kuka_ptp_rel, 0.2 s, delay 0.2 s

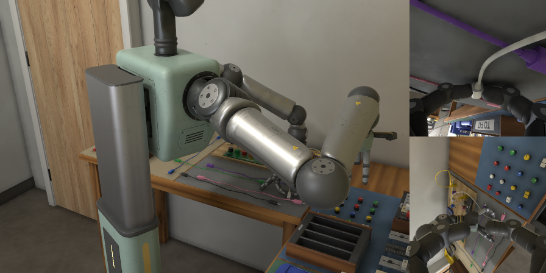R joints 144 104 -130 130 -62 5 -102, 479 -342 286, 56 44 -70, -48 -52 -71, 16, tips 0 -18 129, 23 102 129, 0 16 130, -23 102 129. L joints 79 -6 -121 49 -55 44 -73, 485 -85 -2, -45 -33 -83, 68 -73 -9, 9, tips 0 14 129, 23 -103 129, 0 -13 131, -23 -102 129. Torso joints 778. Base. Camera -535 -1059 849, 51 76 -40, 82 -57 -3

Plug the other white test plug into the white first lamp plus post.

R: GRIP(15.5)
L: GRIP(0.0)
L: SET_index({index_x 0.0, index_y 1.0, index_z 0.6})
L: SET_middle({middle_x 0.0, middle_y -0.4, middle_z 1.2})
L: SET_ring({ring_x 0.0, ring_y 3.2, ring_z 2.8})
